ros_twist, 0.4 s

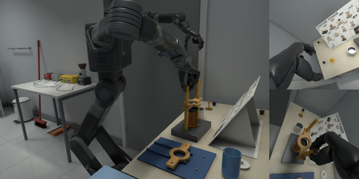R 401 -138 257, -1 0 -100, 69 72 -1, 10, tips 14 33 124, 24 58 126, 6 59 126, -10 40 58, -21 40 53. L 450 288 416, 0 0 -100, -95 30 0, 70, tips 15 -4 124, 24 -89 126, 6 -90 126, -10 -40 66, -22 -39 59. Base. Camera 370 -1037 503, -23 94 -27, 97 23 -5

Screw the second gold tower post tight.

right_twist: {linear: {x: 0.002, y: 0.002, z: 0.000}, angular: {x: 0.01, y: 0.00, z: -1.65}}
right_gripper: {position: 0.000}
right_thumb: {thumb_x: 0.000, thumb_y: 0.000, thumb_z: 0.000}
right_index: {index_x: 0.000, index_y: 0.000, index_z: 0.000}
right_middle: {middle_x: -0.001, middle_y: -0.003, middle_z: 0.000}
right_ring: {ring_x: -0.002, ring_y: 0.002, ring_z: -0.001}
right_little: {little_x: -0.001, little_y: 0.002, little_z: -0.003}
left_twist: {linear: {x: -0.001, y: 0.000, z: 0.000}, angular: {x: 0.00, y: 0.00, z: 0.00}}
left_gripper: {position: 0.071}
left_thumb: {thumb_x: 0.000, thumb_y: 0.000, thumb_z: 0.000}
left_index: {index_x: 0.000, index_y: 0.000, index_z: 0.000}
left_middle: {middle_x: 0.000, middle_y: 0.000, middle_z: 0.000}
left_ring: {ring_x: 0.000, ring_y: 0.000, ring_z: 0.000}
left_little: {little_x: 0.000, little_y: 0.000, little_z: 0.000}
cmd_vel: {linear: {x: 0.000, y: 0.000}, angular: {z: 0.000}}
